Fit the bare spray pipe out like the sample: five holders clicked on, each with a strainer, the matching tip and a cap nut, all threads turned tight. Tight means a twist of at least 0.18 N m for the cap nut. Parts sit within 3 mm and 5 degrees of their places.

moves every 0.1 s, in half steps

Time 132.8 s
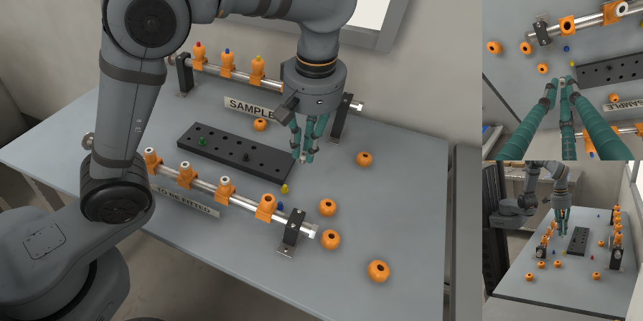C545 R533610365507600505400507498018e474531345

R425502431
R429502436
R441502446
R462502465498500502500
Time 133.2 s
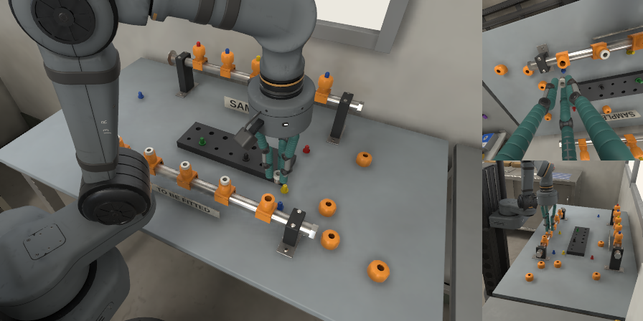C545 R519610353507600505400508498018e458526338

R479502483
R491502493
hold
hold
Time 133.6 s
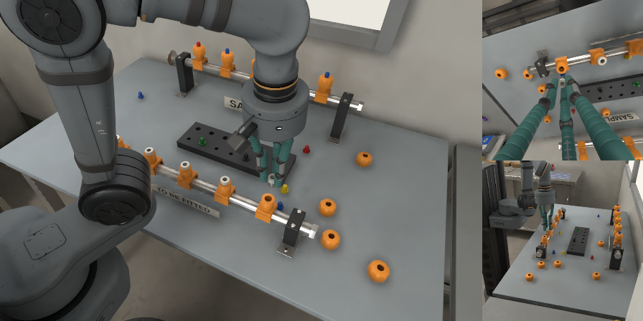C545 R517610351507600504400507498018e455526337

hold
hold
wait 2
R499504494
R496510488
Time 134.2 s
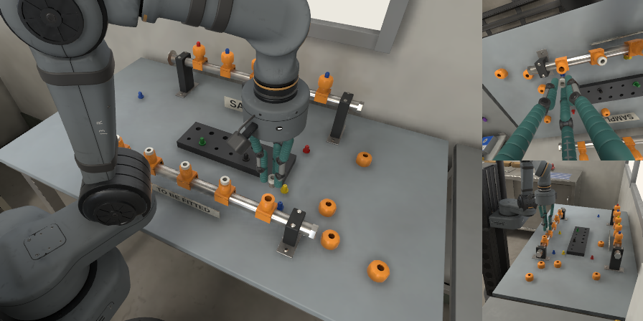C545 R517610351506600504400507498018e455526336

R492520485
R492526485
R495526491
R497522496
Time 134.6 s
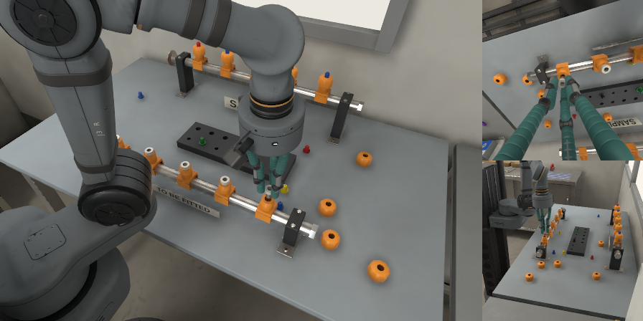C545 R516615348506600504400507497018e455526336

R498518500
R500518500
R500518500500500498500
R500514500
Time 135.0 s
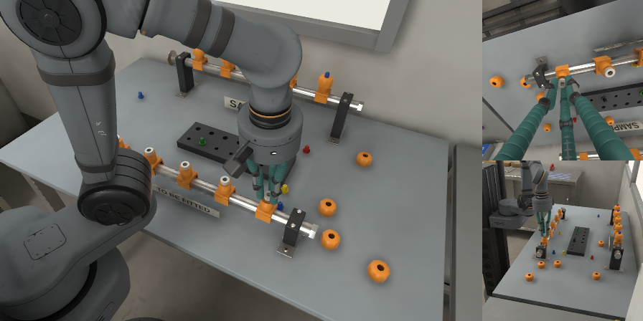C545 R516620348507600504400507498018e456526336

R500508500
R500506500
hold
hold
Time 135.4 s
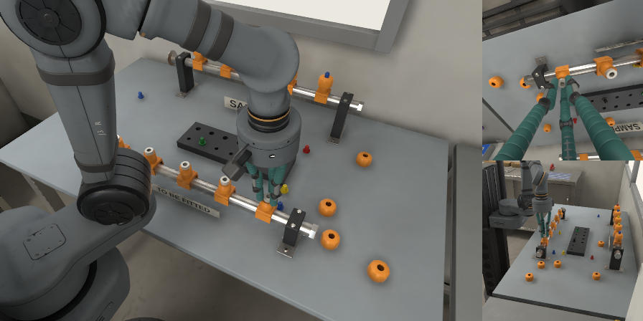C545 R516621348507600504400507498018e456526336

R500504500500500500511
hold
hold
hold
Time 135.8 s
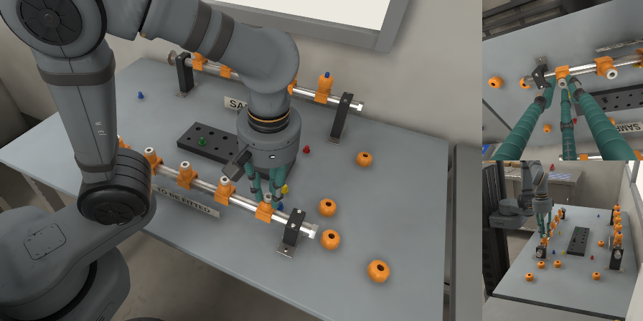C545 R515621348507600504400507498028e456526336

hold
hold
R502494500
R502482502
R508472511500500502500
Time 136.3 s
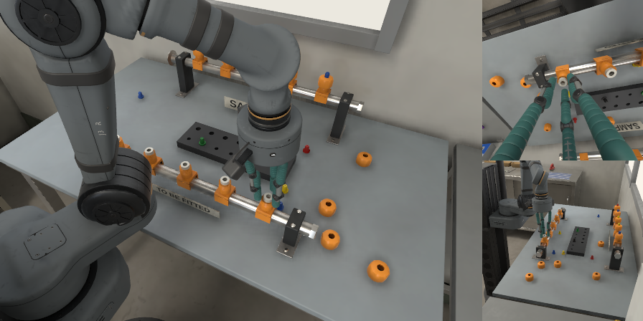C545 R516619348507600504400507498029e455526336

R520466525499500504500
R534484537495500507500
R542518546495500509500
R539546545497500507495
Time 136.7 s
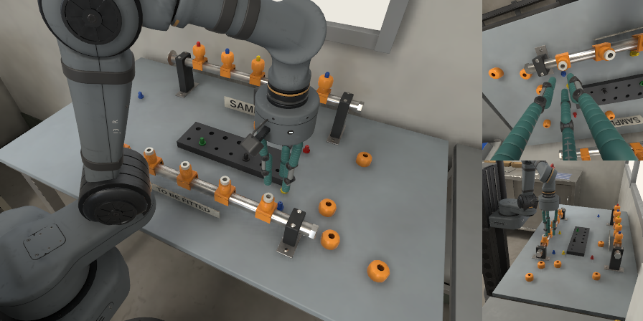C545 R522617355502600501400502498029e465528340

R530562534497500505500
R517564522
R507556509
R502540502
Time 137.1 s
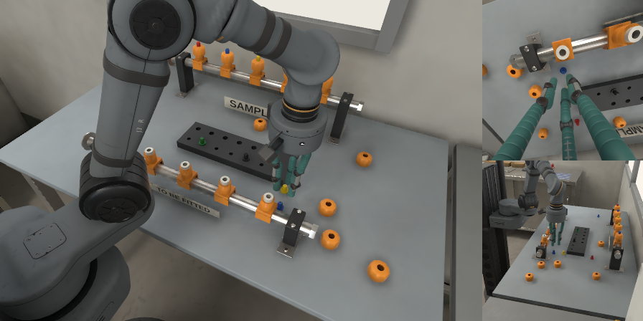C545 R527630361499600500400499498024e476532345

R500520500
R500508500
hold
hold
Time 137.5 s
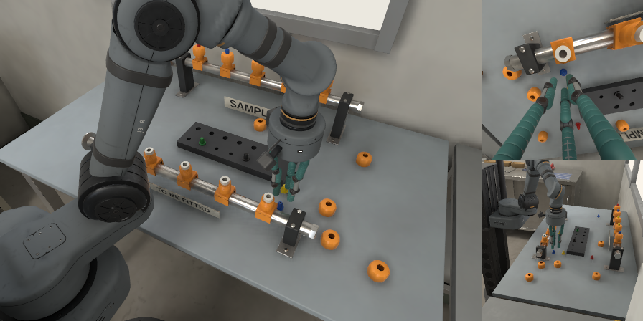C545 R527633361500600500400500498024e476532345

hold
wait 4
R495504497
R491508493
R491516493
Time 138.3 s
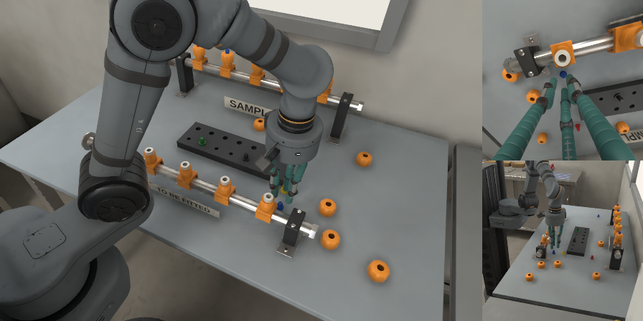C545 R526634360500600500400500498024e476532345

R493526495
R495532497
R498532498
R498526500
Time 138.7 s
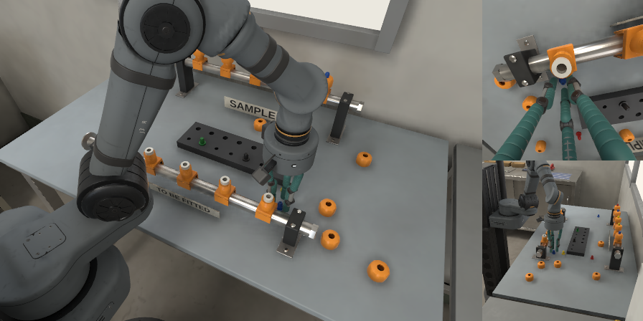C545 R525641359500600500400500498024e478533346

R500518500500500500485
R500512500
hold
hold
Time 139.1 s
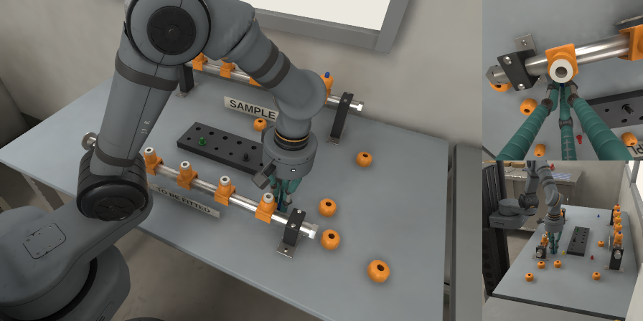C545 R525643359500600500400500497011e479534346

R500500500
hold
R500500500500500500497
hold
hold
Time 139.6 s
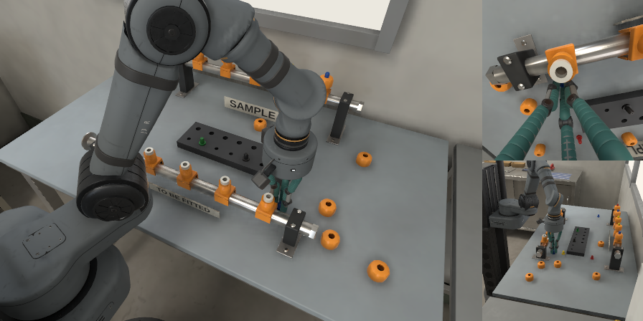C545 R525643359500600500400500497010e479534346

R500492500
R500480500
R500458500
R500438500e471488496
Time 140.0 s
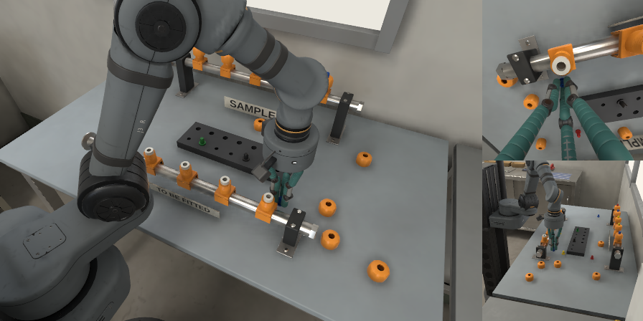C545 R525636359500600500400500497010e477532345

R500426500
R498424500
R492424489
R483426478
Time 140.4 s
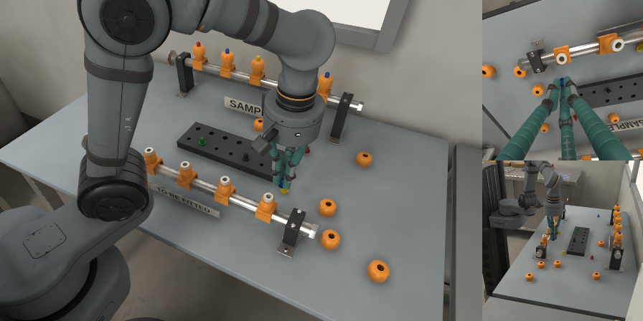C545 R524619358501600500400501498010e469529343

R473438470
R470454466
R478474473
R487490484
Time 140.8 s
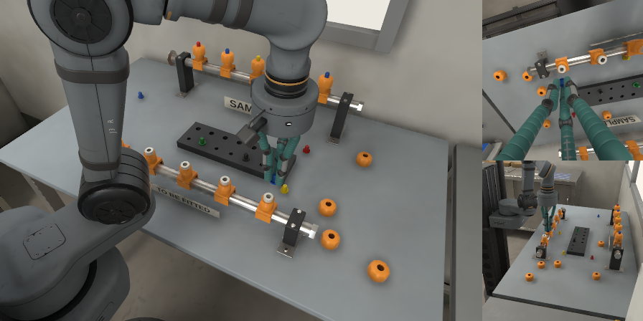C545 R518610351501600500400501498010e461527339

R495498493
hold
hold
R500500500
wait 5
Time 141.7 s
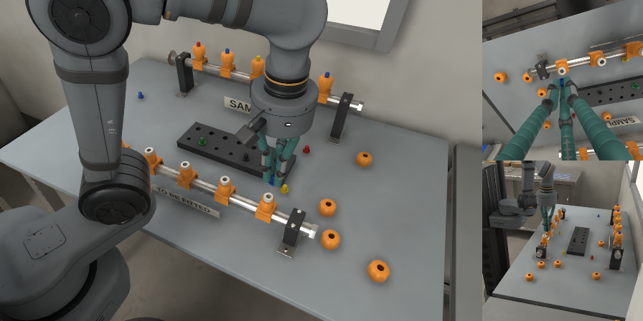C545 R518610351500600500400500498010e461527338

R497504496
R495510491
R492518485
R490526485
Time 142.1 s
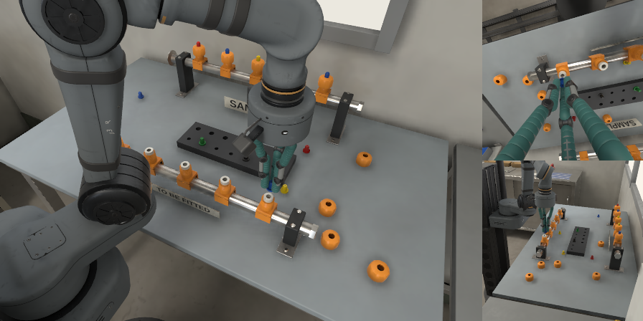C545 R516613349500600500400500498010e460526338

R493524491
R497518496
R500514500
R500510500
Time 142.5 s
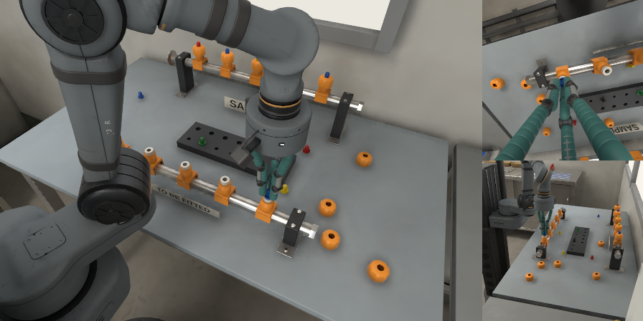C545 R516617348500600500400500498010e460526338

R500506500
R500504500
hold
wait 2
R500504500500500500513
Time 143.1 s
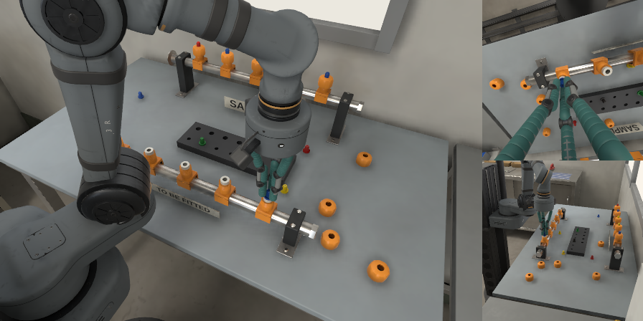C545 R516618348500600500400500498011e460526338

hold
hold
hold
R500496500
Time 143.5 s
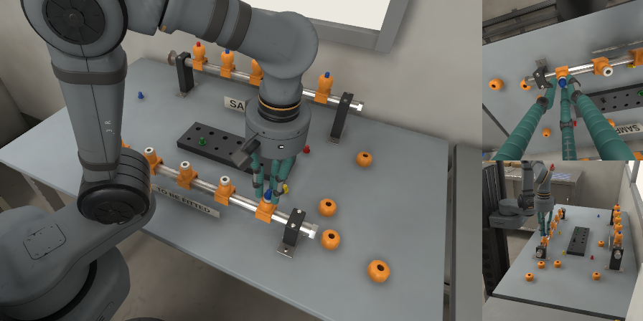C545 R516618348500600500400500498024e460527338

R500488500
R503478504
R508468515500504500500
R519468529500510500500
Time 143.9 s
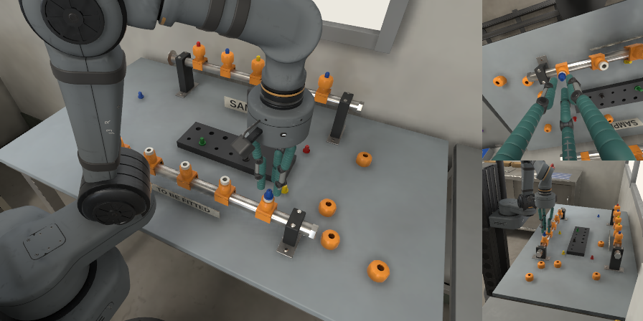C545 R517612350500600500400500500023e460526338

R533488554500516500500
R544514574500522502500
R546538578500524502500
R544556572500522500500
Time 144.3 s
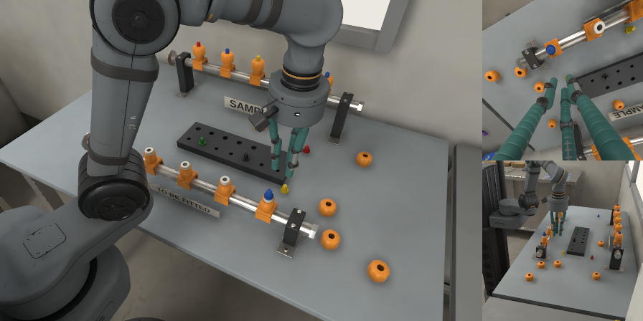C545 R526617365499600499401499516023e471530345

R535564557502518498500
R527566542502514498500
R516556522502508498500
R505544509502504498500
